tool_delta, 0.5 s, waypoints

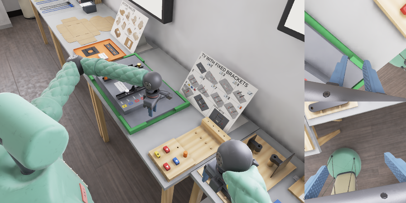R 211 729 335, 0 100 0, 54 0 -84, 110. L 2 886 841, 0 100 0, -46 0 -89, 30. Camera 1019, 0 69 72, 100 0 0

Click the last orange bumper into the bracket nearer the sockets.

R500501501500500500500 L679574501500500500500
